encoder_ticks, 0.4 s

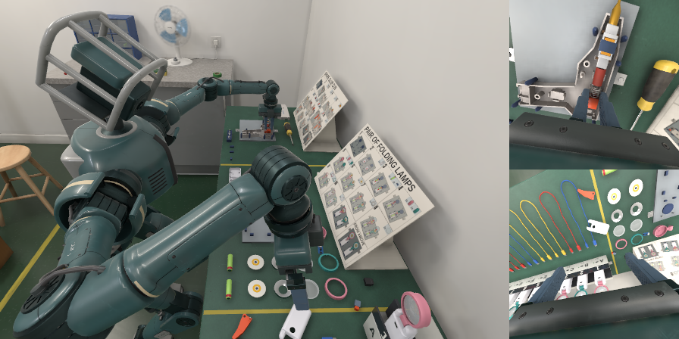R joints 138 61 -109 87 -76 102 -150, 467 -390 287, 25 -2 -97, 9 100 0, 110. L joints 101 61 -108 51 99 -87 -101, 504 570 41, 0 0 -100, 100 0 0, 19. Torso joints 262. Base. Camera 366 -644 695, 5 79 -61, 100 -3 4
3622,2741,803,3037,1187,3208,339,110,3199,2746,815,2632,3179,1062,899,19,262,0,0,2048

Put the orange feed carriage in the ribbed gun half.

3622,2741,803,3037,1187,3208,339,110,3199,2745,815,2632,3179,1062,900,34,262,0,0,2048
